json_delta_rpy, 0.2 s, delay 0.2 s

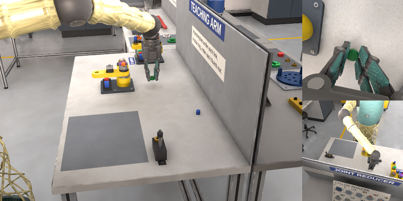R 853 176 53, 0 0 -100, 100 2 0, 23. Base. Camera 699 -1199 652, 9 88 -47, 99 -12 -2

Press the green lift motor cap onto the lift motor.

{"arm": {"position": {"x": -22.5, "y": -13.2, "z": 37.5}, "grip": 0.13}}
